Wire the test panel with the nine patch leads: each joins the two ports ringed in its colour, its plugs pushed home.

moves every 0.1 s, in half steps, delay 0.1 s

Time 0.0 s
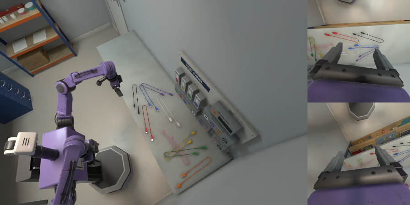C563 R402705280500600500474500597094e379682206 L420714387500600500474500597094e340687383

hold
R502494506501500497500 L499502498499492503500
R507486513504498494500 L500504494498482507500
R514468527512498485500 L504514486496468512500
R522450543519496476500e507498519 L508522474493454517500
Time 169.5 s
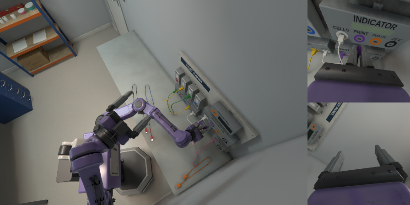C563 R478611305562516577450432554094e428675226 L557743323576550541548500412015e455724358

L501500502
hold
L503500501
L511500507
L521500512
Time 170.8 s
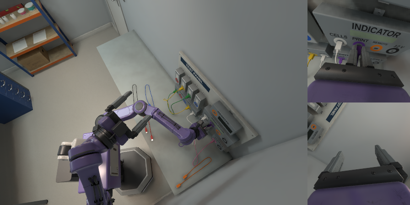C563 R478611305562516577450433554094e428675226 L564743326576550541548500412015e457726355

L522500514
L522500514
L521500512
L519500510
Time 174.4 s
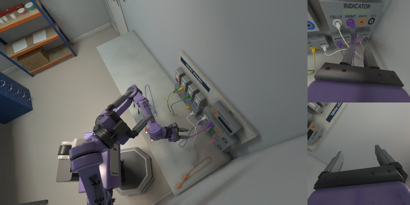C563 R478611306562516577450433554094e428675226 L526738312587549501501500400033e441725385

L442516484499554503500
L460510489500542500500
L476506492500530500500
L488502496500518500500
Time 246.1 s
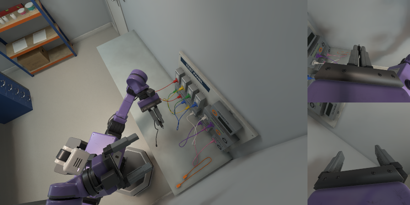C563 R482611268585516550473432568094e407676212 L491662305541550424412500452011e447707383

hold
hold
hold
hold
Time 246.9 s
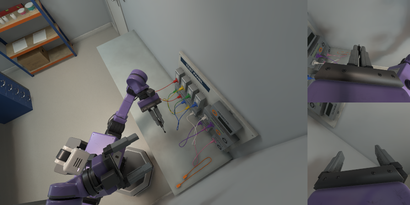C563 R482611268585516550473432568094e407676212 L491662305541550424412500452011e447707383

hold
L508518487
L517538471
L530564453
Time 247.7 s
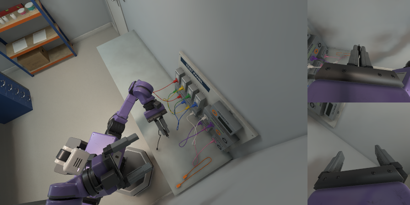C563 R482611268585516550473432568094e407676212 L498675296542550424412500452011e450713384

L553608439500482500500
L554610443500474500500
L558610448500466500500
L559612452500460500500
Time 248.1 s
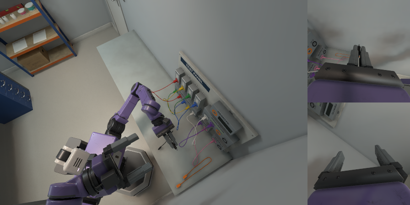C563 R482611268585516550473432568094e407676212 L507694285548550428417500444011e452718384

L561612457499454498500
L564612465499450498500e532504472
L567612472499444498500
L571614479500440500500
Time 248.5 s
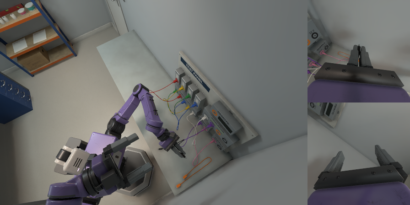C563 R482611268585516550473432568094e407676212 L517713277565550443433500425011e456719382

L574614487500436500500
L576612494500434500500
L578610505499432498500
L579608513499432498500
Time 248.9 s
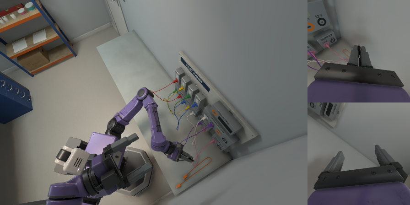C563 R482611268585516550473432568094e407676212 L530733274580551469464500407011e464717372

L582606522501432497500
L582604528501434497500
L585602536501438497500
L587598542499444498500
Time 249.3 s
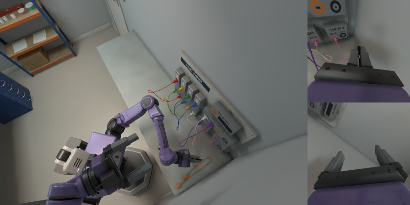C563 R482611268585516550473432568094e407676212 L543752277586550501502500400011e472716356

L588594545500448500500
L587588550500454500500
L586582552500460500500
L579570551499470498500
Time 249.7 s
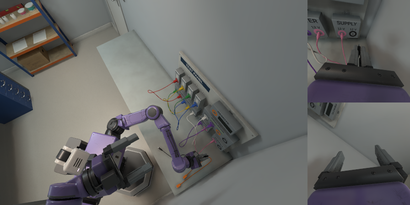C563 R482611268585516550473432568094e407676212 L558769284582551528532500405011e478723343

L569558546501478497500
L554542538501486497500
L540528529500490500500
L523514517500494500500
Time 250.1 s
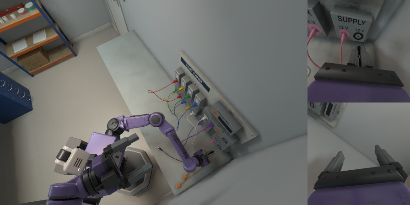C563 R482611268585516550473432568094e407676212 L570780291577550540546500411011e481731336

hold
hold
L501500502
hold
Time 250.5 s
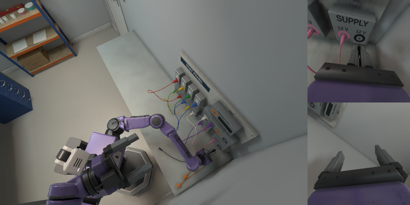C563 R482611268585516550473432568094e407676212 L573782294576550542548500412011e481733335

L503500501
L511498507
L522496514501500497500
L525498517
L525498517
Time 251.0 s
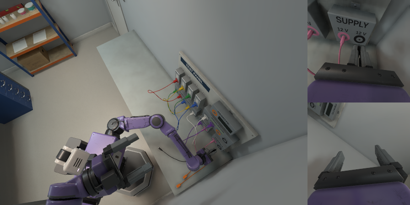C563 R482611268585516550473432568094e407676212 L575782295576550542548500412011e482734334

L521500512
L519498510
L516500509
L516498509
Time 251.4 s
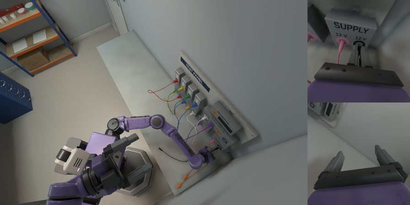C563 R482611268585516550473432568094e407676212 L579782297576549542548500412011e482735334

L519500510
L521500512
L522500514
L522500514
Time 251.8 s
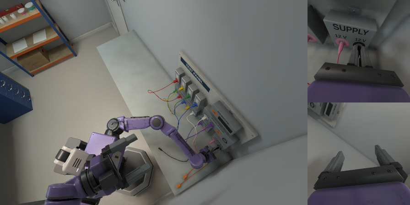C563 R481611267585516550472432568094e407676212 L580782297576550542548500412011e482736333

L522500514
hold
hold
hold
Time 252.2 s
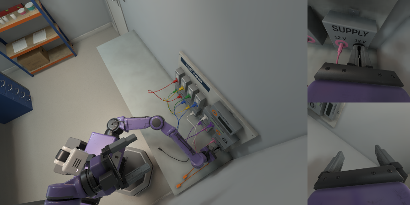C563 R481611267585516550472432568094e407676212 L581782298576550542548500412011e482736333

hold
L512500509
L508500506
L503500503
L498500501
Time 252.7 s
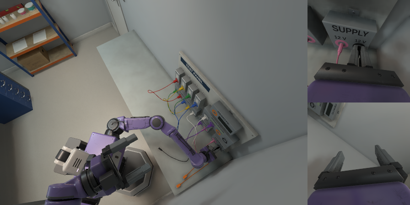C563 R482611268585516550472432568094e407676212 L581782298576550542548500412011e482736333

L496500501
L496500499
hold
hold
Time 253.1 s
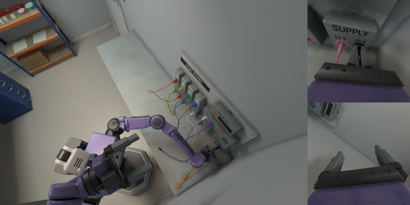C563 R483611268585516550473432568094e407676212 L581782298577549542548500412011e482736334

L496498499500500500523
hold
hold
hold
hold
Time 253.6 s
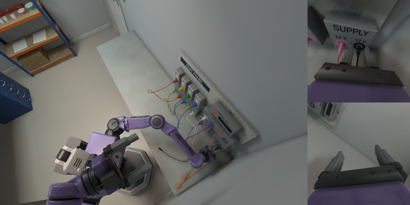C563 R482611268585516550473432568094e407676212 L580782298577549542548500412034e482735334

hold
L479494488
L455486475
L427474456500508500500
L412466444499520503500
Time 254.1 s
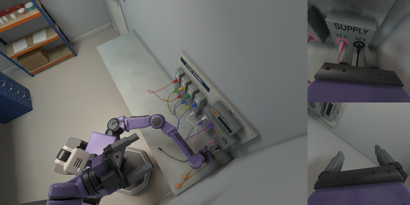C563 R483611268585516550473432568094e407676212 L577781296577549542548500412034e482734335

L412470436498540507500
L420478435496558514500
L429490438495570521500
L435498442495574527500
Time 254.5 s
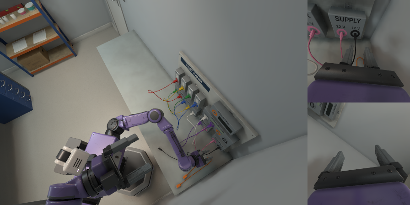C563 R482611268585516550472432568094e407676212 L563776286582552526530500405034e479727343

L440504445499574532500
L444506448502574535517e483520561
L444508450506574536500e487516543
L444510454508574535500
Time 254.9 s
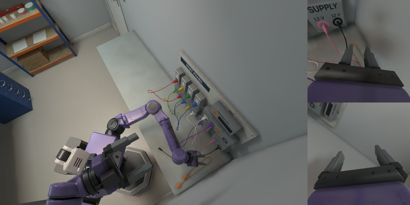C563 R482611268585516550472432568094e407676212 L552777277575566491488501401050e476728357

L446510455511576530500
L447510457510576524500
L447510457510578516500
L447512457505580509500
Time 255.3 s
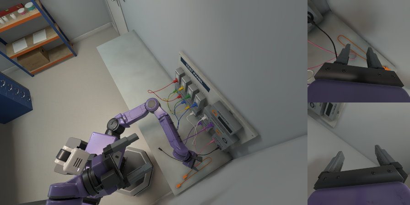C563 R482611268585516550473432568094e407676212 L543778269552579468447501416051e475730360

L449512458498580501500
L452512460490580495500
L453512461482578491500
L455512461474576492500
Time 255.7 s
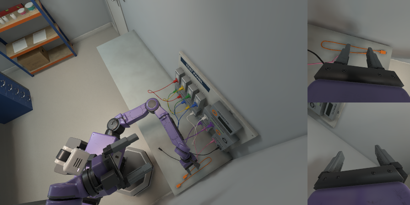C563 R482611268585516550473432568094e407676212 L534781262530581449414500449051e475733362

L455512463468574492500
L456514465465572495500
L456516466463572498500
L455518467465572502500
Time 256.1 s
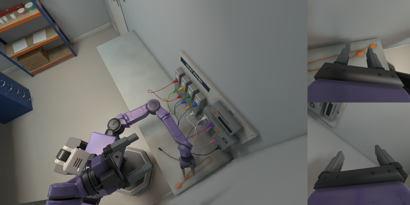C563 R482611268585516550473432568094e407676212 L526783255506570429400499491051e475743363

L455522469470570504500
L457524475474568505500
L463528479480560505500
L469528483487552505500
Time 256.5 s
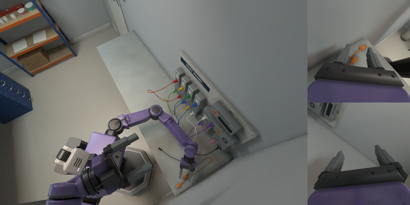C563 R482611268585516550473432568094e407676212 L519786250473556421405499532051e477752356

L477526489492540503500
L483522493498530501500
L490516497
hold
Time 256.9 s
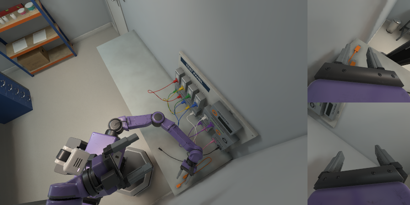C563 R482611268585516550473432568094e407676212 L514791248451550428417500556051e480755344

L498502501500502500500
L500500500
hold
hold
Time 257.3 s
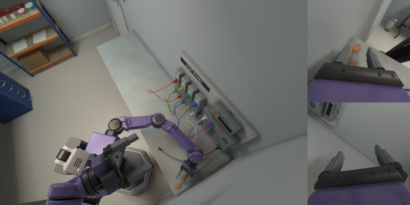C563 R482611268585516550473432568094e407676212 L514792248449550430419500559051e480755343

L492510488500500500487
L485520476
L478530467
L479536465
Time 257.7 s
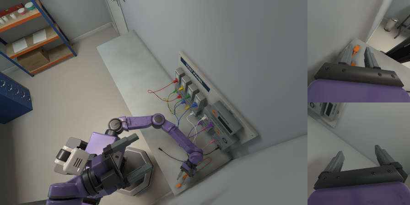C563 R482611268585516550473432568094e407676212 L513793246449550430419500559038e480756342

L481540469
L484542474
L490536484
L495530491
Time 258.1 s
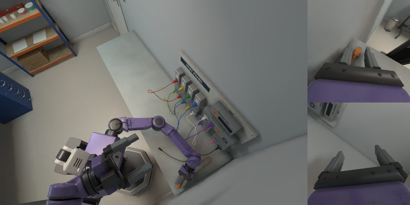C563 R482611268585516550473432568094e407676212 L510800241449550430419500559038e480759339

L497518497
hold
hold
L500504500500500500462
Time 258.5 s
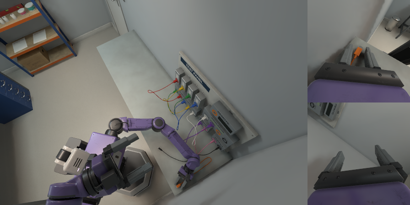C563 R482611268585516550473432568094e407676212 L509803239449550430419500559038e480761338

hold
hold
hold
hold
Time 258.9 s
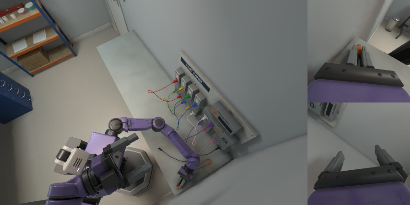C563 R482611268585516550473432568094e407676212 L509803240449549430419500559015e480761338

hold
L501478502
L504452505502494499500
L510416511502476499500
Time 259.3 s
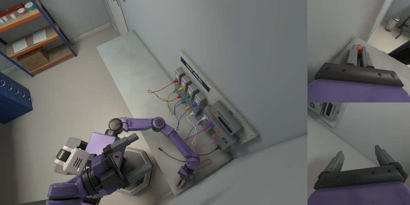C563 R482611268585516550473432568094e407676212 L509802240449550430419500559015e480761338

L516398522500456500500
L524390532500436500500
L529390541498426501500
L532398544498422501500
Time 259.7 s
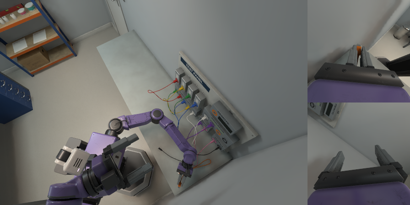C563 R482611268585516550472432568094e407676212 L512786243470551419406500535015e478755351

L534406548498422501500
L534414548500422500500
L535420551500422500500
L536424553498422501500e462436554
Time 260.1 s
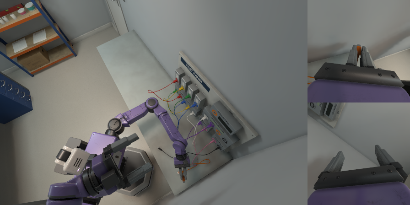C563 R482611268585516550473432568094e407676212 L518770252510551415401501489015e471746370

L535428558498420501500e466444542
L538432559498420501500e474456528
L541434562498420501500
L544436565498418501500
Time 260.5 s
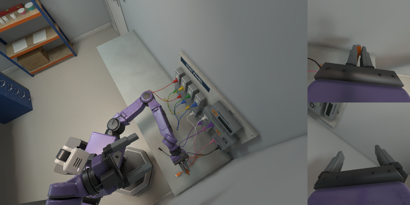C563 R482611268585516550473432568094e407675211 L524758262547551427416501446015e465736378

L543438568498418501500
L542444570500418500500
L542448572500418500500
L543452574500418500500
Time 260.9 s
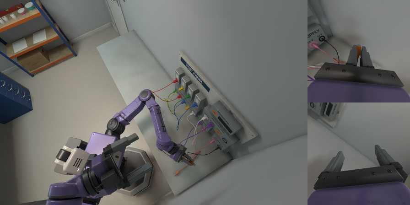C563 R482611268585516550473432568094e407675211 L531747273575550456449500414015e464730377

L544456576500418500500
L544462578501416502500
L547468579501416502500
L551476580501418502500
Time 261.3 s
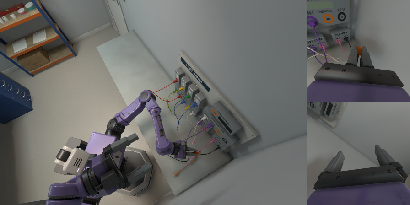C563 R482611268585516550473432568094e407675211 L539740286587550495494499400015e467721371

L557486579501420502500
L570502579501430502500
L583518575503442501500
L586528565501464502500
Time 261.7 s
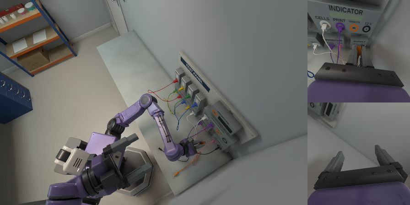C563 R482611268585516550473432568094e407675211 L549737299581550532537499407015e469713359

L581532554501482502500
L565528541
L546522528
L526514514
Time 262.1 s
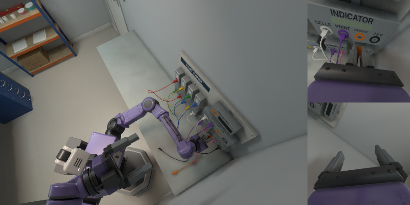C563 R483611268585516550473432568094e407675211 L562742308576550541548500412015e473715355

hold
hold
L500502500
hold
hold
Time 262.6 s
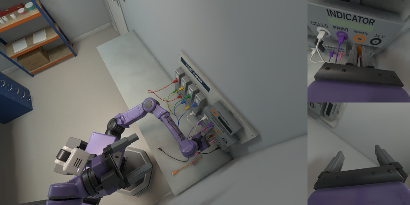C563 R482611268585516550473432568094e407675211 L565743310576550541548500412015e473717355

hold
hold
L498500501
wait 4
L511498507
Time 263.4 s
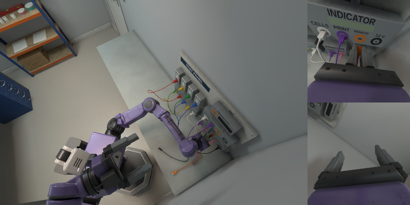C563 R482611268585516550473432568094e407675211 L565743310576550541548500412015e473717355

L523498511501500497500
L529498515
L526498514
L521498512501500497500
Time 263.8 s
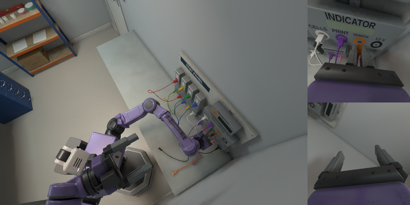C563 R482611268585516550473432568094e407675211 L568743312576549542548500412015e474718354

L516498509
L515500507
L515498507
L516498509
